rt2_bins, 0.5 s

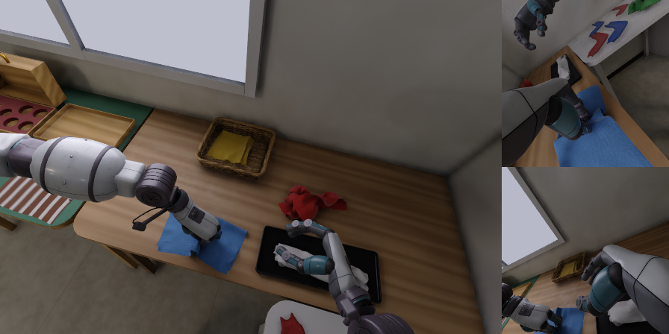R 675 -217 200, 3 86 -52, 100 -3 0, 37, tips 21 29 153, 30 87 154, 6 86 154. L 626 11 21, 0 1 -100, -16 99 1, 0, tips 21 -44 154, 30 -62 155, 6 -62 155. Base. Camera 441 -191 777, 54 22 -81, 46 -89 7

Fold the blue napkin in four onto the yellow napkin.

0 128 128 128 128 128 128 175 128 128 128 128 128 128 128 128 128 128 128 141 128 128 128 255 128 127 127 128 129 128 128 129 127 128 128 128
